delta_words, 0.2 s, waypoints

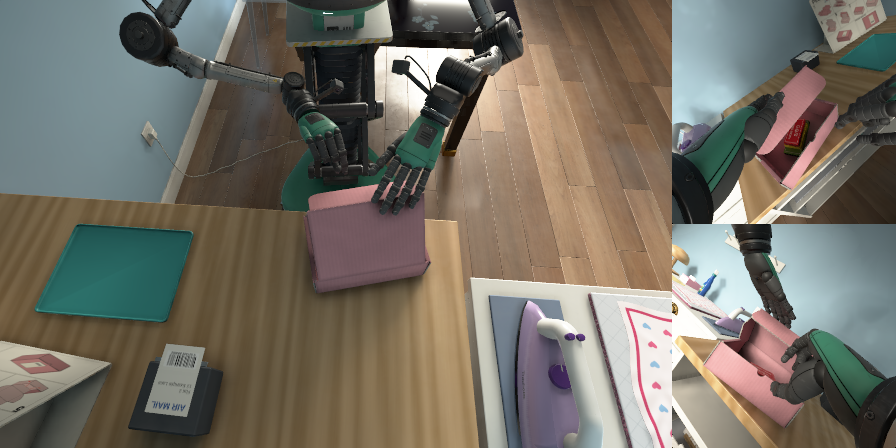R -2 622 479, 33 69 -65, 31 -73 -61, 21, tips 15 22 125, 15 72 125, 6 44 74, -10 40 66, -21 39 60. L 102 588 430, -30 95 -3, 37 14 92, 30, tips 55 -104 75, 28 -144 96, 4 -153 102, -17 -144 98, -40 -123 85. Base. Camera 1551, -2 88 47, 100 2 0

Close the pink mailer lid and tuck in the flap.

R down 1 near 1 tipaway 0 close 1t500500500i500500500m500501500r500500500l500500500 L left 3 away 2 tipaway 10 cw 1 tipleft 2 close 3t500500500i498506506m500500500r500500500l500500500 B500500500
